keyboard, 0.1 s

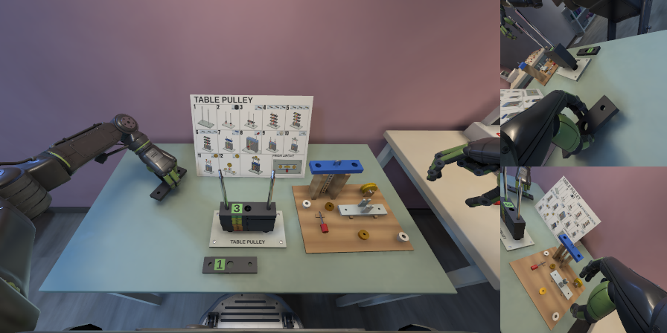R 398 299 210, -1 100 0, -41 0 91, 52, tips 15 13 124, 24 80 125, 7 81 125, -10 40 66, -21 39 60. L -289 536 396, 4 100 2, -87 2 48, 34, tips 14 -20 124, 24 -71 125, 6 -68 126, -10 -42 56, -22 -42 51. Base. Head 0 49. Camera 582, 0 75 66, 100 0 0

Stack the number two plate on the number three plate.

R> x1 L> d21 r19 w1 q6 x15
